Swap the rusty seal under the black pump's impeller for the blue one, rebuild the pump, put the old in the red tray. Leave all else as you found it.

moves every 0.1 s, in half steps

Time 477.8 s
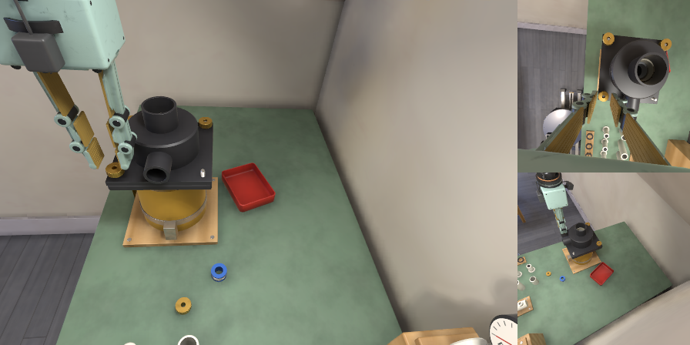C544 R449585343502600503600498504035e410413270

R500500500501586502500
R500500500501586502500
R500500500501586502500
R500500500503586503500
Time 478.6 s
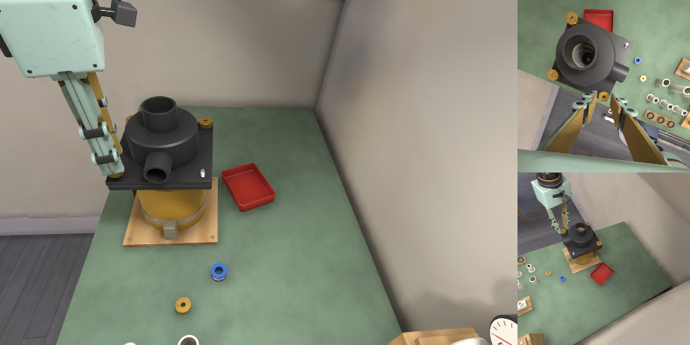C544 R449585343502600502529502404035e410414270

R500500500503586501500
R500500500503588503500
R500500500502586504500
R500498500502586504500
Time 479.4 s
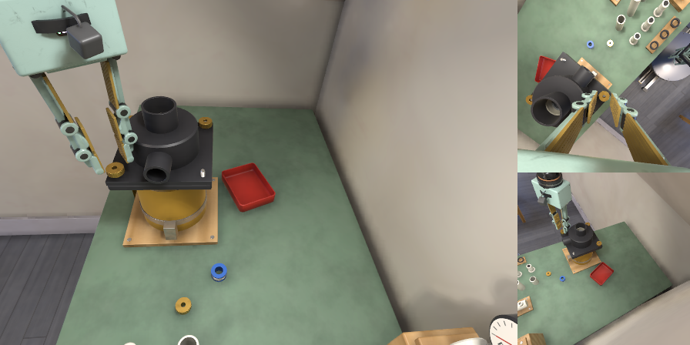C544 R449585343502600503418503443035e409414270

R500504500503586503500
R500508500502586504500
R502518499502586504500
R498524501501586502500
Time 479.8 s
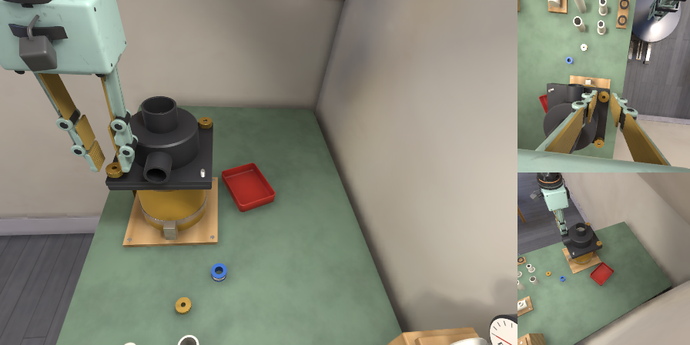C544 R449587343502600503400502502035e410414271

R500526500503574501465
R500514500503542501500
hold
R500498500500500500500
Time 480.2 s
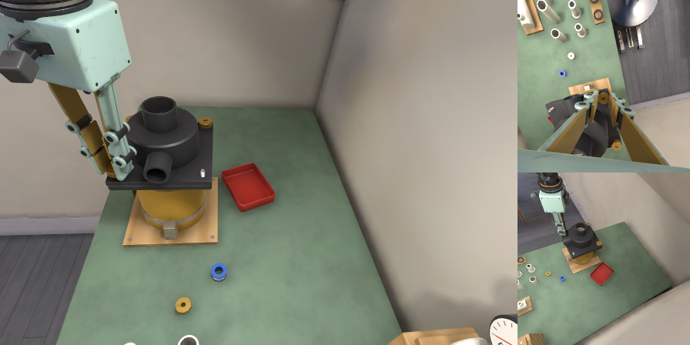C544 R449590343502600503404501529026e411416272

hold
hold
hold
hold
R500498500499466498500
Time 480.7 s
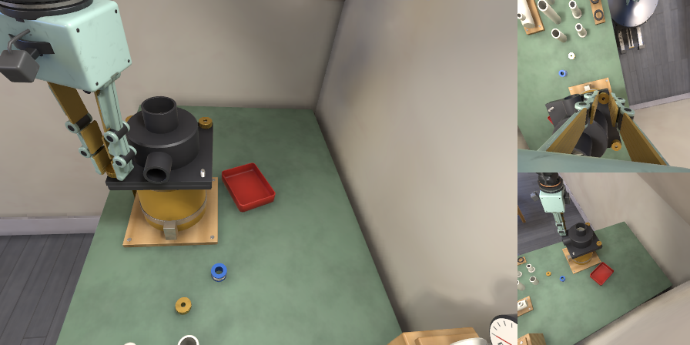C544 R449590343502600503404501527026e411416273

R500498500499432498500
R500498500497414497500
R500498500497416497500
R500498500498416495500
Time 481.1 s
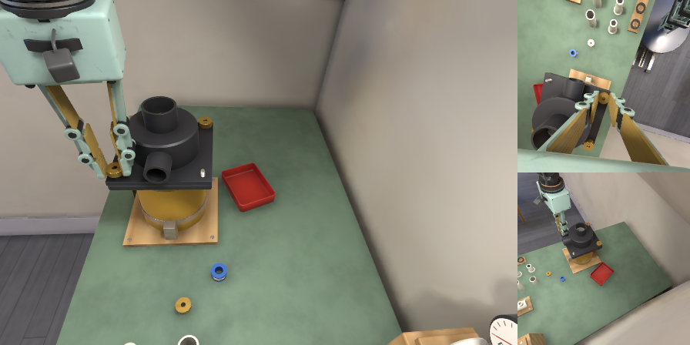C544 R449590343501600502405502468026e411416273

R499498498500414496500
R500498500500414496500
R500498500497416497500
R500498500497414497500
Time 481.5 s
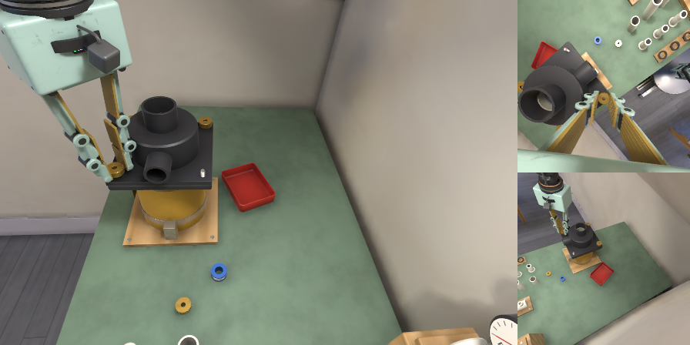C544 R449590343502600503436503424026e411416273

R500498500498414496500
R500498500499416498500
R500498500498416496500
R500498500498414496500
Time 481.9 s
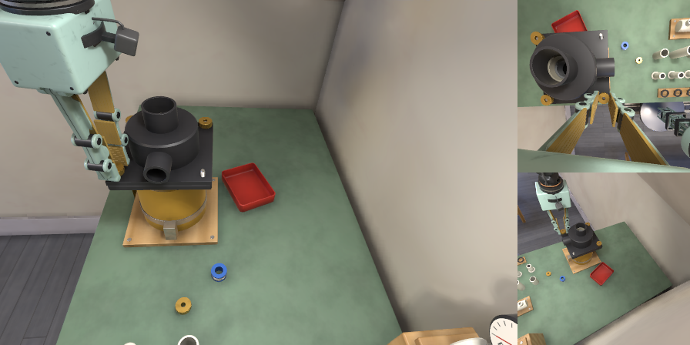C544 R449590343502600503499503400026e411416273

R500498500498414496500
R500498500499414498500
R500498500499416498500
R500498500497416497500
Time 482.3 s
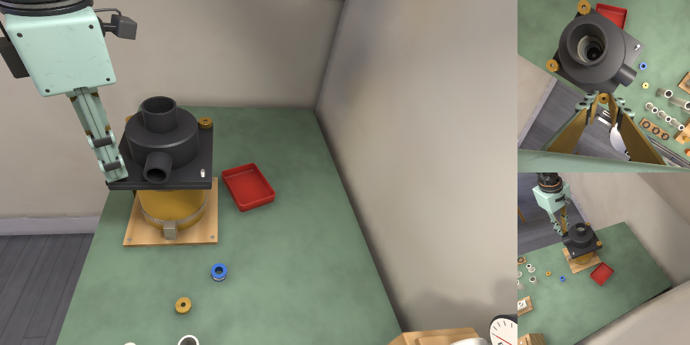C544 R449590343502600503557502418026e411416272

R500498500497414497500
R500498500498414496500
R500500500498414496500
R500500500498416495500
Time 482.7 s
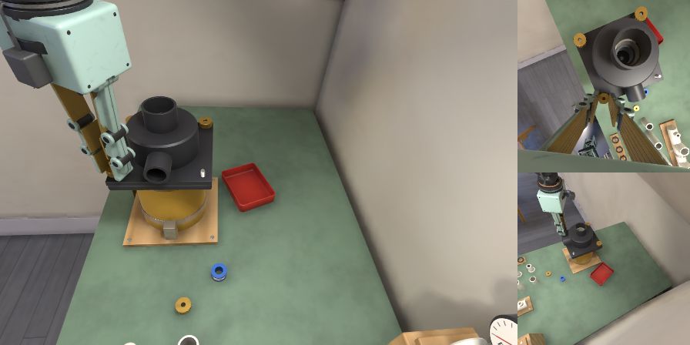C544 R449589343501600503594500466026e411416272

R500500500496414495500
R500498500498414496500
R500500500498416496500
R500500500498414496500
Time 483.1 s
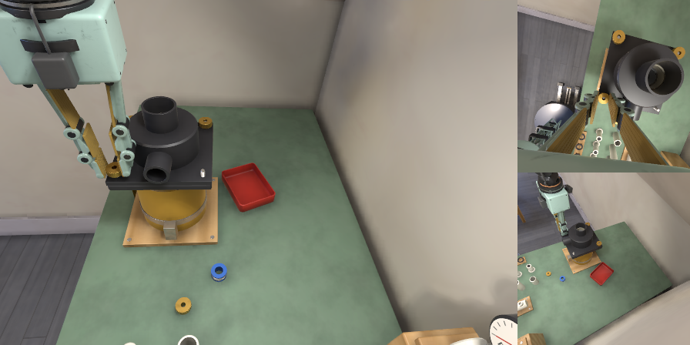C544 R449589343501600503596498527026e411416272

R500500500498414495500
R500498500498414496500
R498498501500416496500
R500498500501416497500
